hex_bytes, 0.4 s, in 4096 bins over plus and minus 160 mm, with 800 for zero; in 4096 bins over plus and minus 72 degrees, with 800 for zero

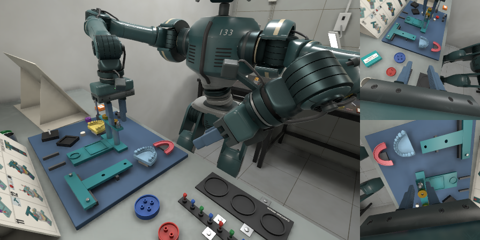R -188 265 509, 0 100 0, -70 0 -72, 29. L 61 207 325, -57 71 42, 60 0 80, 41. Base. Camera 1249, 1 46 89, 100 -3 0

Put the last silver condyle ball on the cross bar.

4235FE7907FF7FD799BBA800800800800800800A1B800800800
